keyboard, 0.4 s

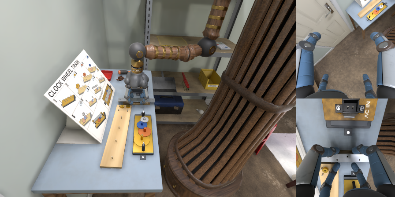R -35 543 691, 0 100 0, 74 0 -68, 62, tips 0 -41 179, 41 0 179, 0 41 179, -40 0 179. L 317 -7 -10, -51 86 -2, -8 -2 100, 195, tips 0 110 179, 110 0 179, 0 -110 179, -110 0 179. Camera 575, 4 61 79, 100 -6 0

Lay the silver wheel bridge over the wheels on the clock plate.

R> d1 f1 x7 thumb 0 6 0 index -6 0 0 middle 0 -5 -1 ring 6 0 0
